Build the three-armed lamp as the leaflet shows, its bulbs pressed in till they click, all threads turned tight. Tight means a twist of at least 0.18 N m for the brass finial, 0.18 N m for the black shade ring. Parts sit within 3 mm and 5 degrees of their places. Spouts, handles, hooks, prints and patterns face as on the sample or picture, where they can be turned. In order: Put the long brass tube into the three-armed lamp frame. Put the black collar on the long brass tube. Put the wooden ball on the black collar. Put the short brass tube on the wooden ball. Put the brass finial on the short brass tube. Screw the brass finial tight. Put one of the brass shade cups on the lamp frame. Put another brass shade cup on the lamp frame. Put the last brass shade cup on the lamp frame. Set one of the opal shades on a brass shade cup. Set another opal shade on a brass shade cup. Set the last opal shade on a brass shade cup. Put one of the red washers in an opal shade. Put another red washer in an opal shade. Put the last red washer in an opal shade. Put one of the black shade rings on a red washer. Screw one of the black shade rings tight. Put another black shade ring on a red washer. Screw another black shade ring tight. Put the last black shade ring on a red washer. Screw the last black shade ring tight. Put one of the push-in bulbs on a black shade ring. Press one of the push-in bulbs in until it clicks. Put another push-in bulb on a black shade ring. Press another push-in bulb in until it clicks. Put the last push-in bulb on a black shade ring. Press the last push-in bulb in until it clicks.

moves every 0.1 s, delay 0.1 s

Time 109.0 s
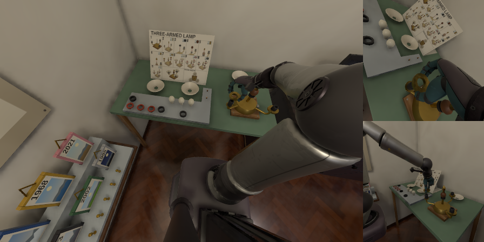C559 R569620363500600500454500589049t515514624i524578625m506578625r490542556l478542551e546527273

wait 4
R499500500
hold
hold
R500499499
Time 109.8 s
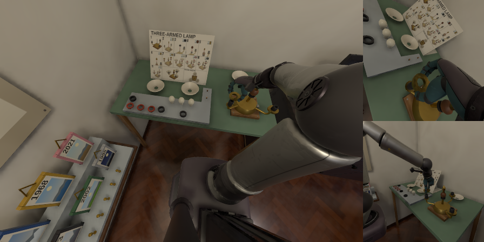C559 R569620363500600500454500589049t515514624i524578625m506578625r490542556l478542551e547527273

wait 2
R500509498
R500518498
R500522498
R500519499
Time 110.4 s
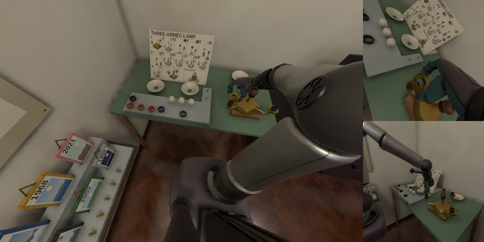C559 R569623363500600500454500589049t515514624i524578625m506578625r490542556l478542551e547527274

R500519499
R500520499
R501521499t500512499r499501499
R501520499t500509499i500495499m500496499
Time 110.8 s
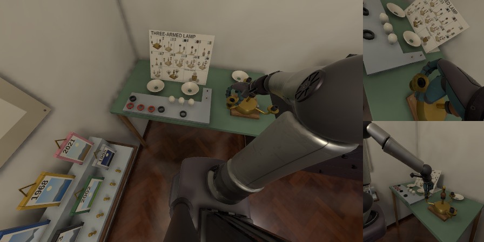C559 R568630363500600500454500589049t515514624i524578625m506578625r490542556l478542551e549527277

R501515499t500503500i500498500m500498500r500501500
R500509499t500499500i500501500m500501500r501499501
Rt500497500i500503500m500503500
Rt500495500i500505500m500505500
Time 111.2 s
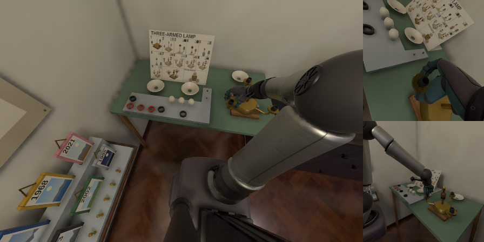C559 R569636363500600500454500589051t515513624i524579625m506578626r490543556l478542551e551528281

Ri500505500m500506500r500499502l501498504
Rt500498500m500504500r499499506l500499503
Rl501498506
Rl500500503
